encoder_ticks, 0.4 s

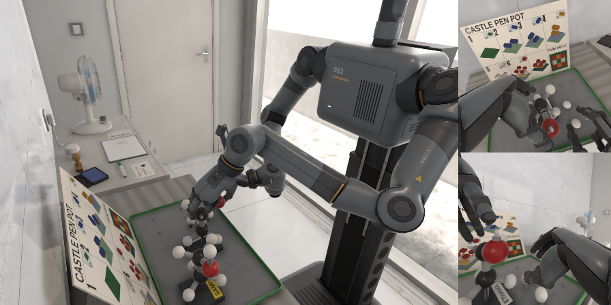R joints 5 36 -59 102 -59 -79 143, 511 -151 914, 78 6 -62, 46 -73 51, 40, tips 17 19 123, 26 76 125, 6 75 125, -13 40 67. L joints 38 19 -45 101 31 -86 77, 556 -56 987, -24 -39 -89, -95 -11 31, 96, tips 17 13 122, 29 -103 125, 6 -107 125, -13 -40 67. Torso joints 743. Base. Camera 838 536 1481, -44 -77 -47, -87 49 2
2101,2457,1375,3204,1375,1152,3672,40,17,19,123,26,76,125,6,75,125,-13,40,67,2486,2267,1531,3198,2396,1074,2927,96,17,13,122,29,-103,125,6,-107,125,-13,-40,67,743,0,0,2048

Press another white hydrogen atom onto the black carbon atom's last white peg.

2131,2459,1414,3171,1513,1216,3572,40,17,19,123,26,76,124,6,75,125,-13,40,67,2486,2267,1531,3198,2396,1073,2928,96,17,13,122,29,-106,123,6,-107,125,-13,-40,67,743,0,0,2048
